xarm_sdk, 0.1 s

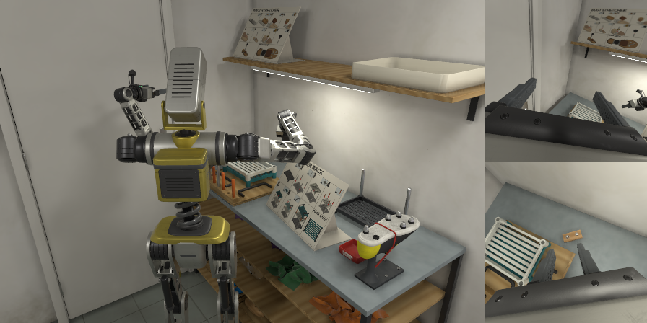R 599 -425 255, 52 -17 -84, -29 -96 2, 42. L 491 221 575, 90 -43 -7, -43 -90 -7, 110. Base. Camera -1224 -275 914, 92 5 -38, 4 -100 -3
right.set_servo_cartesian([598.7, -425.1, 255.1, 178.9, -33.1, -16.1])
right.set_gripper_position(325)
left.set_servo_cartesian([490.9, 220.6, 574.6, -134.7, -84.3, -70.9])
left.set_gripper_position(850)
base.move(0.0, 0.0, 0.0)

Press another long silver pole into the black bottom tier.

right.set_servo_cartesian([585.2, -369.1, 246.5, 179.1, -32.0, -10.0])
left.set_servo_cartesian([490.7, 220.4, 574.7, -134.6, -84.3, -71.0])
